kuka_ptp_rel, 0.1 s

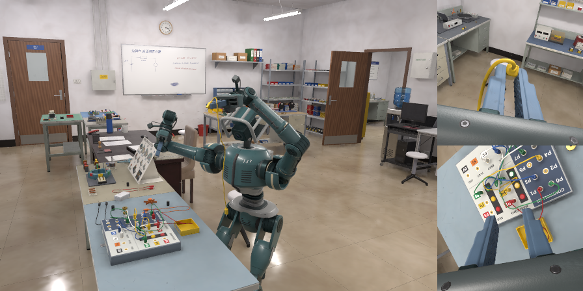R joints 113 68 -61 113 -80 114 92, 386 -327 402, 43 0 -90, -65 -69 -32, 30. L joints 136 31 -77 77 -110 69 -143, 545 135 704, 97 -19 -14, -21 -97 -8, 12. Torso joints 352. Base. Camera 1544 883 846, -79 -56 -23, -58 81 2

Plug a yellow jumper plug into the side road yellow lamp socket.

R: PTP_REL {A1 -0.03, A2 -0.15, A3 -0.07, A4 -0.09, A5 -0.08, A6 -0.01, A7 0.03}
L: PTP_REL {A1 -0.10, A2 0.05, A3 -0.01, A4 -0.07, A5 0.01, A6 -0.10, A7 -0.08}
L: GRIP(0.0)
SET_base({forward -0.2, left -0.3, turn_left -0.04})
